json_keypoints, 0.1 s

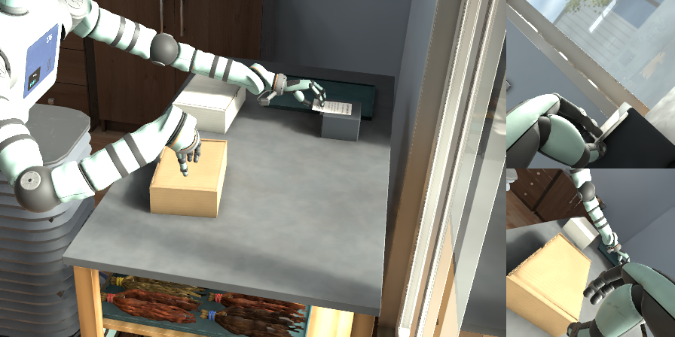R 528 -181 173, 2 17 -98, 9 98 17, 36, tips 13 15 104, 18 63 105, 3 63 105. L 790 394 79, 71 -1 -71, -71 1 -71, 5, tips 13 -31 103, 18 -48 105, 4 -50 105. Base. Camera 835 -1504 982, -10 85 -51, 99 15 4
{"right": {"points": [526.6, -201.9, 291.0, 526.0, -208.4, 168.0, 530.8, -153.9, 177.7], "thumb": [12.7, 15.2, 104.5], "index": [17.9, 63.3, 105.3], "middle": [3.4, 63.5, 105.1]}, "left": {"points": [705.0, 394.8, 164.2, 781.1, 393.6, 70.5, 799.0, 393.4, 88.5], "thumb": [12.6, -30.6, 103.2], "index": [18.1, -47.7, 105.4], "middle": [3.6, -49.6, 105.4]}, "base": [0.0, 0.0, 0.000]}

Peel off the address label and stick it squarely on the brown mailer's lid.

{"right": {"points": [526.7, -201.7, 291.2, 526.2, -208.1, 168.3, 530.9, -153.7, 177.9], "thumb": [12.8, 14.8, 104.5], "index": [17.9, 63.5, 105.3], "middle": [3.4, 64.0, 105.2]}, "left": {"points": [702.8, 395.8, 166.1, 780.4, 394.4, 74.0, 794.5, 394.3, 88.2], "thumb": [13.0, -32.2, 102.7], "index": [17.6, -41.7, 103.3], "middle": [3.6, -47.1, 104.3]}}
